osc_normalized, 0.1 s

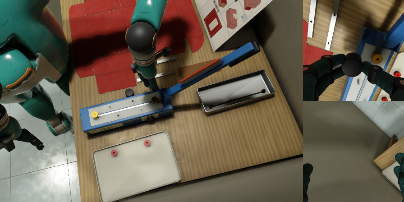R 392 -91 285, 20 -43 -88, -27 84 -48, 126, tips 0 -75 146, 12 74 147, -12 74 147. L 354 327 138, 1 0 -100, 99 -15 1, 21, tips 0 19 144, 12 -19 146, -12 -19 146. Base. Camera 643 172 829, -30 17 -94, 58 81 -5

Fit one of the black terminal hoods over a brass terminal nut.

[0.000, 0.000, 0.000, 0.000, 0.000, 0.000, -1.00, 0.000, 0.000, 0.000, 0.000, 0.000, 0.000, 0.000, 0.000, 0.000, 0.070, -0.024, 0.000, 0.001, 0.002, -0.073, 0.89, 0.000, 0.000, 0.000, 0.000, 0.000, 0.000, 0.000, 0.000, 0.000, 0.000, 0.000, 0.000]
